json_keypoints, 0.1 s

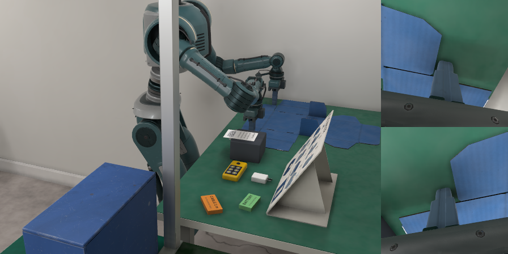R 342 -34 12, 0 0 -100, 23 97 0, 0. L 432 364 12, 1 1 -100, 22 98 1, 0. Base. Camera 382 -1747 753, -15 91 -39, 99 17 0
{"right": {"points": [341.7, -33.8, 132.0, 339.5, -43.3, 12.0, 344.2, -23.9, 12.0]}, "left": {"points": [431.4, 362.7, 132.1, 434.4, 373.3, 12.2, 430.1, 353.7, 12.0]}, "base": [0.0, 0.0, 0.000]}

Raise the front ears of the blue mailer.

{"right": {"points": [342.3, -32.2, 130.1, 340.0, -41.8, 10.1, 344.7, -22.0, 10.1]}, "left": {"points": [431.2, 361.8, 131.0, 434.2, 372.3, 11.0, 429.9, 352.7, 10.9]}}
